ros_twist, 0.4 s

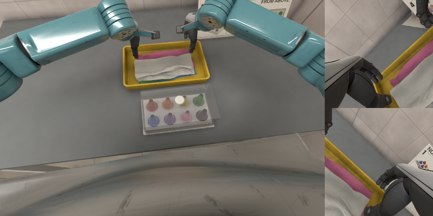R 561 -178 115, -1 0 -100, 100 -3 -1, 59, tips 15 10 125, 21 84 126, 4 84 125. L 558 23 114, 0 0 -100, -100 4 0, 41, tips 15 -18 124, 21 -75 126, 4 -75 125. Base. Head -9 66. Camera 118 -9 546, 40 -6 -91, -15 -99 0

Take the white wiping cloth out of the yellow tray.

right_twist: {linear: {x: 0.022, y: -0.012, z: -0.055}, angular: {x: 0.00, y: 0.00, z: 0.00}}
right_gripper: {position: 0.032}
right_thumb: {thumb_x: 0.000, thumb_y: 0.025, thumb_z: -0.002}
right_index: {index_x: 0.000, index_y: -0.023, index_z: -0.002}
right_middle: {middle_x: 0.000, middle_y: -0.016, middle_z: -0.002}
left_twist: {linear: {x: 0.018, y: -0.003, z: -0.056}, angular: {x: 0.00, y: 0.00, z: 0.00}}
left_gripper: {position: 0.022}
left_thumb: {thumb_x: 0.000, thumb_y: -0.026, thumb_z: -0.005}
left_index: {index_x: 0.000, index_y: 0.020, index_z: -0.005}
left_middle: {middle_x: 0.000, middle_y: 0.009, middle_z: -0.002}
cmd_vel: {linear: {x: 0.000, y: 0.000}, angular: {z: 0.000}}
head: {pan: 0.00, tilt: 0.00}
